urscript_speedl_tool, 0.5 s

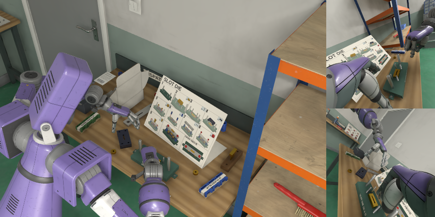R -76 1262 1053, 1 90 43, -18 -43 89, 0, tips 21 44 80, 17 47 124, 6 43 74, -10 40 66. L -186 1232 1224, 16 96 -24, -99 15 -8, 96, tips 15 12 123, 21 -106 124, 4 -106 125, -13 -107 122. Base. Camera 1398, 0 67 74, 100 1 0

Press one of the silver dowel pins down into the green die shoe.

speedl(in_tool([-0.036, 0.167, 0.116, 0.29, 0.09, 0.12]), a=5) # right
rq_move(255) # right
set_thumb([0.000, 0.000, 0.000]) # right
set_index([0.000, 0.000, 0.000]) # right
set_middle([0.000, 0.000, 0.000]) # right
set_ring([0.000, 0.000, 0.000]) # right
speedl(in_tool([0.000, 0.000, 0.000, 0.00, 0.00, 0.00]), a=5) # left
rq_move(0) # left
set_thumb([0.000, 0.000, 0.000]) # left
set_index([0.000, 0.000, 0.000]) # left
set_middle([0.000, 0.000, 0.000]) # left
set_ring([0.000, 0.000, 0.000]) # left
set_base([0.000, 0.000, 0.000])
